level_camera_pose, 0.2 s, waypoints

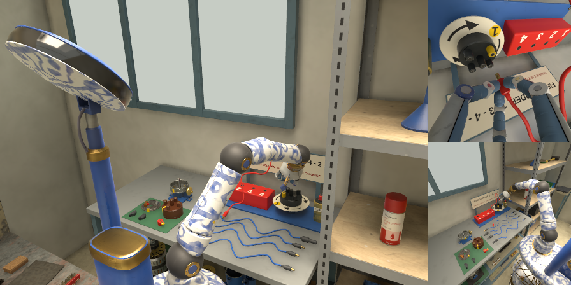R 275 683 1319, -3 72 69, -50 -61 62, 10, tips 0 -8 145, 15 7 146, -13 7 146. Base. Camera 879, -2 36 93, 100 5 0
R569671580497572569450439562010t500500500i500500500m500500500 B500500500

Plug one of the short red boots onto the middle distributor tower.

R575677584496571570454436562000t501503499i487496493m508498496
